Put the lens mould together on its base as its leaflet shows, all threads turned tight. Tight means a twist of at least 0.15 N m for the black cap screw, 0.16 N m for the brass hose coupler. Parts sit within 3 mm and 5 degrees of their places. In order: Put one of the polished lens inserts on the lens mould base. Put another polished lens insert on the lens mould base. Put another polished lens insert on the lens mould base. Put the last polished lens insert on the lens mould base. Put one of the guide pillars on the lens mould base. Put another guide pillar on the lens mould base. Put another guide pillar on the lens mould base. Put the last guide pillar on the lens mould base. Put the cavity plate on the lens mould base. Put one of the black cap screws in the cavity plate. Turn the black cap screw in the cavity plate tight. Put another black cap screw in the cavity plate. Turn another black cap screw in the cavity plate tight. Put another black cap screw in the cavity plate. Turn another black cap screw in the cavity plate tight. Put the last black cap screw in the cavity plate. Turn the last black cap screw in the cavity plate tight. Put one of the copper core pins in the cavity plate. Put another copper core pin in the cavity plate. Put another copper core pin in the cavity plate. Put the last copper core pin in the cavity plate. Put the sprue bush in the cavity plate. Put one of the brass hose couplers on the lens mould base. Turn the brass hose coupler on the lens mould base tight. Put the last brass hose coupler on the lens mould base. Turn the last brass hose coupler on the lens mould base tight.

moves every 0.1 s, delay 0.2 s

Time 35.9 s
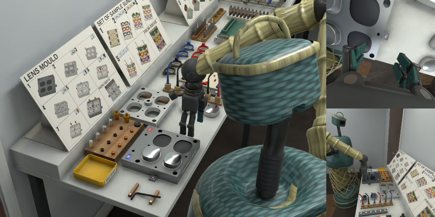C536 R526756579500600499540501591083e622630543

R524499546e503521512
R524498546501499500500e500521512
R524497546e498521512
R523499543e495522513
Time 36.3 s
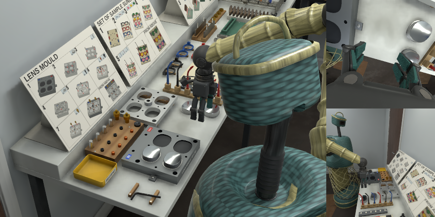C536 R536756599500600499540501591083e630636545

R521501539e492522514
R515507529e489521514
R508514515e486519513
R502514505
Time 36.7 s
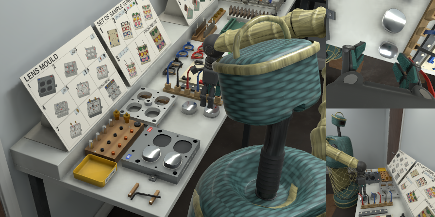C536 R546755618499600499540501592083e633643548

R500507500
R500501498
hold
hold
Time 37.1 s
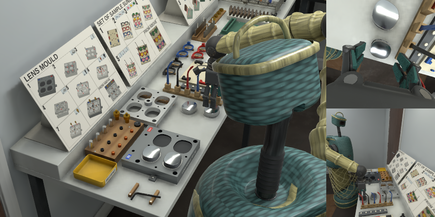C536 R548760623500600500540501592083e632646550

hold
R499509499500503500500
R499518499500506499500
R499522499500506499500
